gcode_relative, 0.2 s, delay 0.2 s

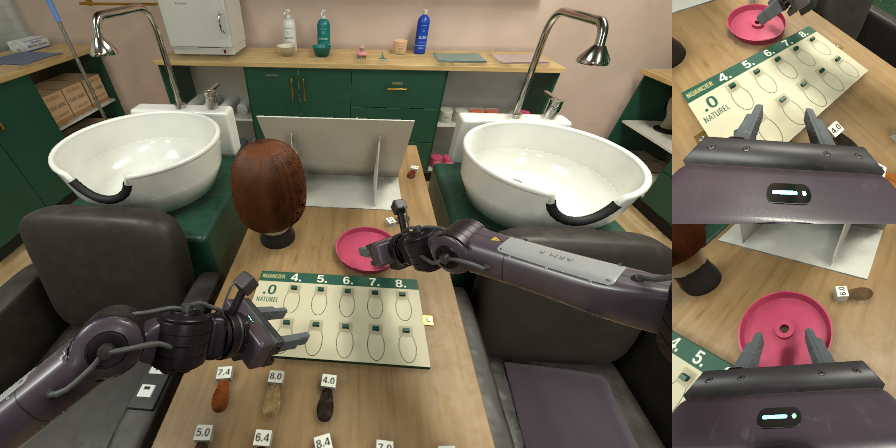R 708 -3 47, 64 42 -64, 55 -83 0, 60. L 453 142 71, 58 -50 -64, -65 -76 0, 60. Base. Head 8 40. Camera 139 13 588, 76 11 -64, 14 -99 0

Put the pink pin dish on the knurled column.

T1 G91 G1 X8.3 Y6.4 Z-8.8 A0.0 B0.0 C0.0 S25.6
T2 G91 G1 X0.0 Y0.3 Z0.0
